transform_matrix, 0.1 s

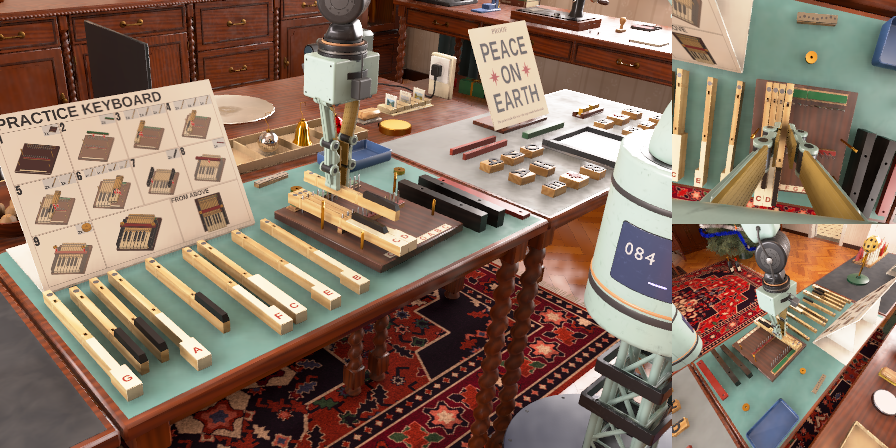R 416 -511 108, 0 0 -100, -100 -6 0, 11. Base. Camera 1239 386 624, -60 -66 -45, -75 66 3
matrix: 0.057 -0.998 0.003 0.416 -0.998 -0.057 0.001 -0.511 0.000 -0.003 -1.000 0.108; gripper: 0.011
base: 0.000 0.000 0.000

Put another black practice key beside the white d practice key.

matrix: 0.057 -0.998 0.003 0.416 -0.998 -0.057 0.001 -0.511 -0.001 -0.003 -1.000 0.106; gripper: 0.000
